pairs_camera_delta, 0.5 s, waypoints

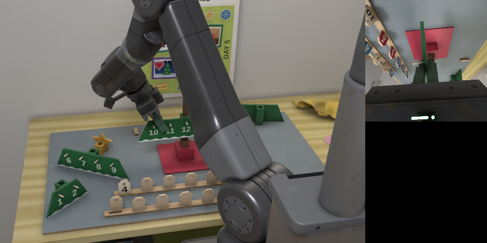R -56 13 1306, 45 71 55, -20 -52 83, 5. Base. Camera 838, 1 -85 -53

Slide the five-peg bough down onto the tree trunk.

position x=+0 y=+17 z=+11 rotation rx=+0.1 ry=+0.0 rz=+0.2 grip=-5
